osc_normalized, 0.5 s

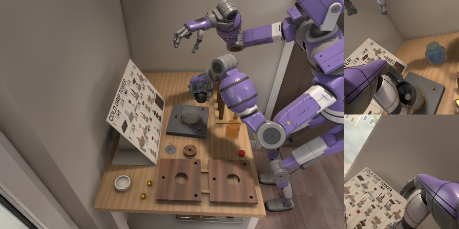R 608 -41 349, 45 18 -88, 83 27 48, 70, tips 15 4 125, 24 89 125, 7 89 125, -10 40 66. L 540 70 177, 0 1 -100, -79 61 0, 53, tips 16 -11 124, 24 -79 126, 6 -79 125, -10 -41 60. Base. Camera 580 892 827, 8 -73 -68, -100 -6 -5

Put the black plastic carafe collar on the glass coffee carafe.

[0.000, 0.000, 0.000, 0.000, 0.000, 0.000, -0.47, 0.000, 0.000, 0.000, 0.000, 0.000, 0.000, 0.000, 0.000, 0.000, 0.000, 0.000, 0.000, 0.100, -0.028, -0.001, 0.000, 0.000, 0.140, 0.22, 0.000, 0.000, 0.000, 0.000, 0.000, 0.000, 0.000, 0.000, 0.000, 0.000, 0.000, 0.000, 0.000, 0.000, 0.000]
